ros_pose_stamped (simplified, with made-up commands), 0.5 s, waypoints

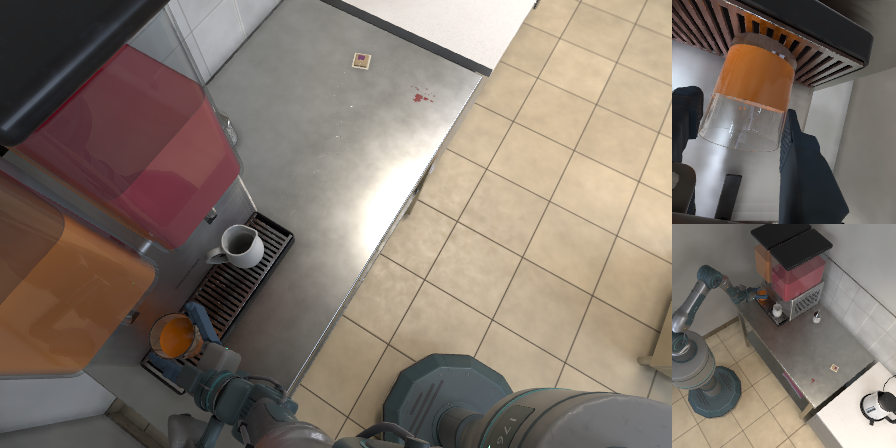R 746 200 110, 90 14 -41, -15 99 2, 87. Camera 466 51 842, 19 -29 -94, -85 -53 -1
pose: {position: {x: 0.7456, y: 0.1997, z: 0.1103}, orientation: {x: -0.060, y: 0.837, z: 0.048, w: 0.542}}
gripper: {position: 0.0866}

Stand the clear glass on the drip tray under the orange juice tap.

pose: {position: {x: 0.7336, y: 0.2001, z: 0.1106}, orientation: {x: -0.062, y: 0.836, z: 0.044, w: 0.543}}
gripper: {position: 0.0900}
